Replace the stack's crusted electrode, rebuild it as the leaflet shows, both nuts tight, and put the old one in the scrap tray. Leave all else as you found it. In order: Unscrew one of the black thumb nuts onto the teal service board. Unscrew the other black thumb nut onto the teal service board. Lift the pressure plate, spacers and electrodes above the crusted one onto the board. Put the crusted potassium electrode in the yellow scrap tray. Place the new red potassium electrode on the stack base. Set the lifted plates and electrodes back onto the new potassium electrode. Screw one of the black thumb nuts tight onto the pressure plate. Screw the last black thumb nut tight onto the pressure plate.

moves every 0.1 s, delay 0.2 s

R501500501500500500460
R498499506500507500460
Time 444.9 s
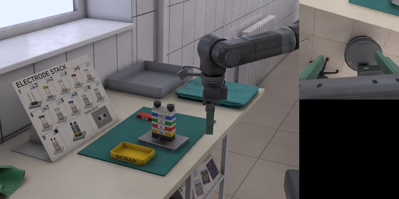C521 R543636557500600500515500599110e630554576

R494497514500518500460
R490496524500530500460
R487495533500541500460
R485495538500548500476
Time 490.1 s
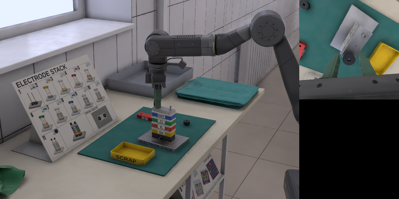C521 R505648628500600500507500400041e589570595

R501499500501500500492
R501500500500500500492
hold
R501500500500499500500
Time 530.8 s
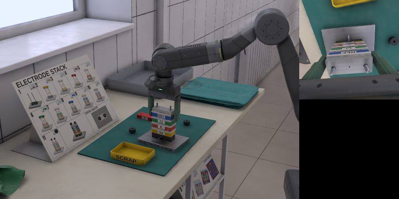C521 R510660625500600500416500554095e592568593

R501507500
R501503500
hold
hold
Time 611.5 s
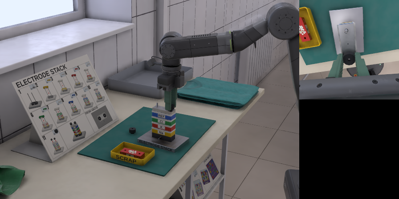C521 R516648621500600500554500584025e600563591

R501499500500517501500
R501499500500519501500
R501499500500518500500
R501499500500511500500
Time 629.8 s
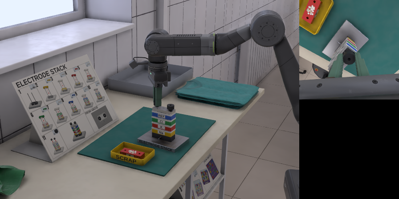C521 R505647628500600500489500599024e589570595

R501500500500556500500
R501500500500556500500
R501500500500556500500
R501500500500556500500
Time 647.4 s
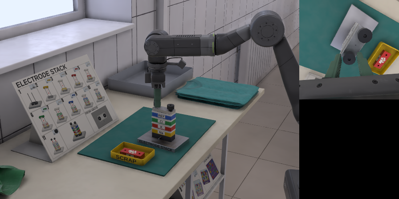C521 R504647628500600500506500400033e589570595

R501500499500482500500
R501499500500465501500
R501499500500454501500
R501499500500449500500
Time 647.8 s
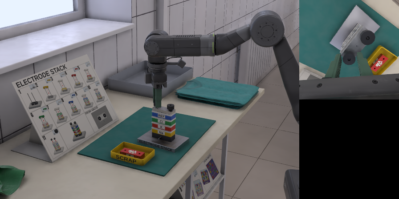C521 R504648628500600500525500403033e589570595

R501499499500447500500
R501499500500447500500
R501499500500447500500
R501500500500446500500
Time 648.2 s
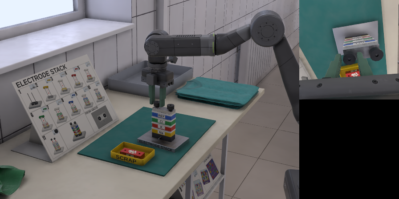C521 R504648628500600500580500440033e589570595

R501500499500446500500
R501499499500447500500
R501499500500447501500
R501499500500447501500
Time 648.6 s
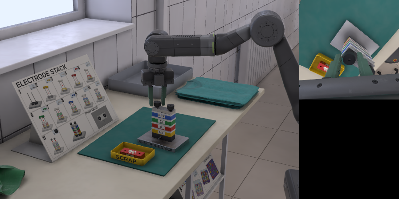C521 R504648628500600500596500528033e589570595

R502499500501447500500
R501499500501446500500
R501499499500446500500
R501499499500447500500
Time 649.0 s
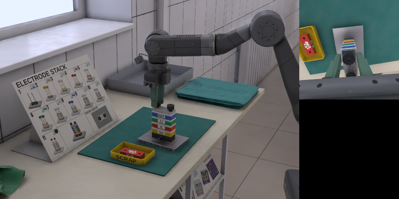C521 R505648628500600500546500589033e589570595

R501499500500447500500
R501499500500447500500
R501500500500447500500
R501500500500446500500
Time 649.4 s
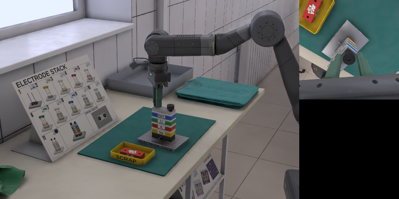C521 R504647628500600500466500594033e589570595

R501499500500446501500
R501499499500448501500
R501499499501452500500
R501499500501458500500
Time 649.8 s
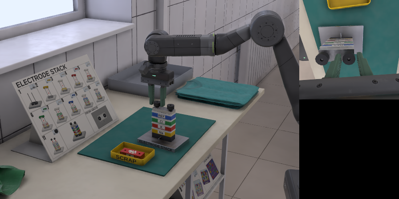C521 R504647629500600499408500540033e589570595

R501499500500475500500
hold
R501500499500499501500
hold
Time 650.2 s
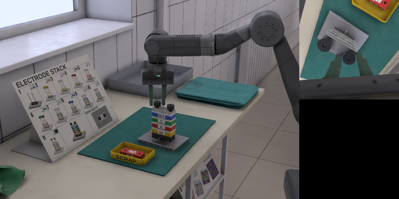C521 R504647628500600500400500491033e589570595

R501499500500500500500
hold
hold
R501499499500500500493
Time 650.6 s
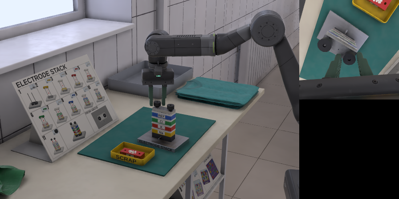C521 R504648628500600500400500491033e589570595

hold
hold
hold
R501499500500500500493
hold
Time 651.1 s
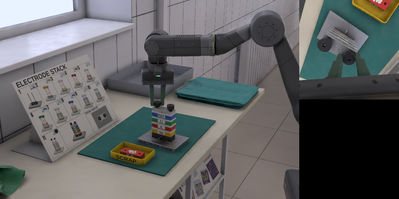C521 R504648628500600500400500491026e589570595

R501499500500501500500
R501499500500506500500
R501499500500513500493
R501499500500525500504
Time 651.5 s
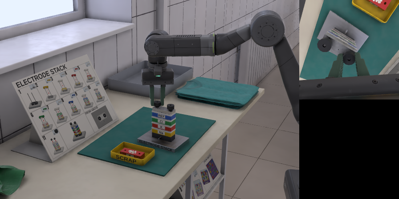C521 R504648628500600500400500492025e589570595

R501499500500537500500
R501499500500546500500
R501499500500551500500
R501499500500553500500
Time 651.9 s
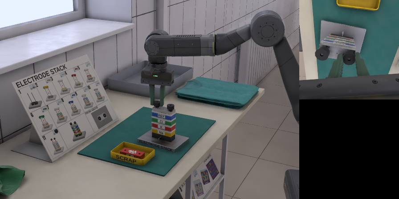C521 R504648628500600500407500536024e589570595

R501499500500553500500
R501499500500553500500
R501499500500553500500
R501499500500553500500
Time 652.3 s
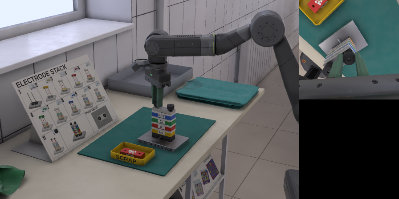C521 R504648628500600500453500588025e589570595

R501499500500553500500
R501499500500553500500
R501499500500553500500
R501499500499553500500
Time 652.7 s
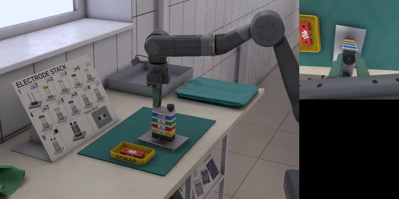C521 R504648628500600500541500591025e589570595

R501499500499553500500
R501499500500554500500
R501499500500553500500
R501499500500549500500
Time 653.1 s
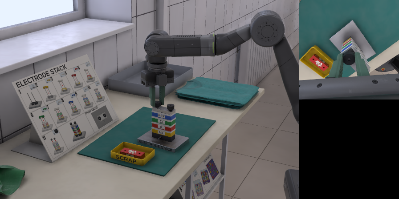C521 R504648628500600500594500533025e589570595

R501499500500544500500
R501499500500538500500
R501499500500532500500
R501499500500527501500
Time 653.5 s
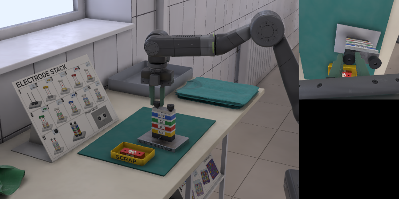C521 R504648628500600500594500465025e589570595

R501499499500521501500
R501499499500512500500
R501499500500505500500
R501499500
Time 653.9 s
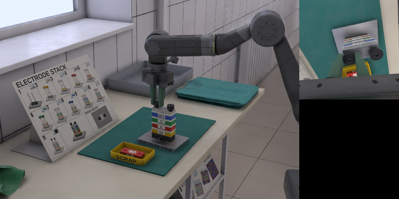C521 R505648628500600500576500435025e589570595

R501499500500502500500
hold
R501499500500502500519
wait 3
R501499500500501500500
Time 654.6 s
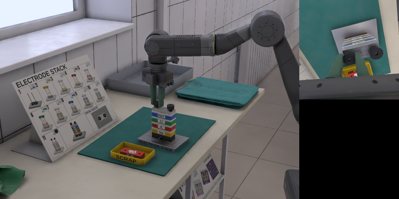C521 R505648628500600500575500434025e589570595

hold
R501498499
R501489499
R502477499
R506467498
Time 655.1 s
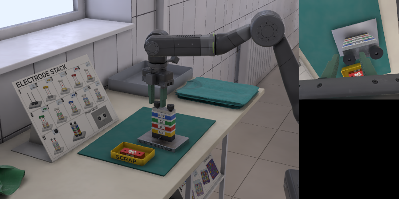C521 R505648629500600500574500433044e589570595

R514463496
R529467491
R542474486
R548478484
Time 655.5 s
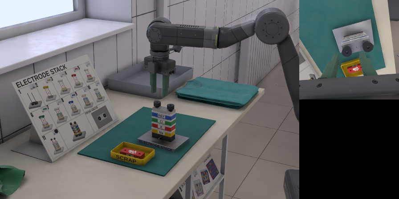C521 R507635628500600500574500433044e593567594

R546482485
R537487488
R525492491
R512496495
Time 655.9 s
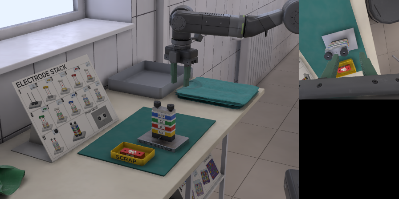C521 R527625622499600500574500433044e613558589

R504499499
hold
hold
hold
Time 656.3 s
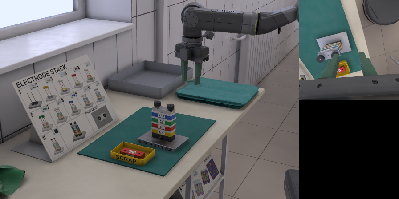C521 R533623619500600500574500433044e620556588

hold
hold
hold
hold
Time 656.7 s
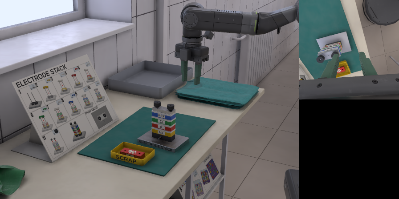C521 R533623619500600500574500433044e620556588

hold
hold
hold
hold
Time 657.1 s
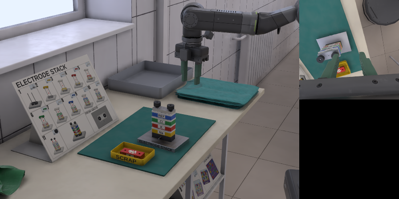C521 R533623619500600500574500433044e620556588

done
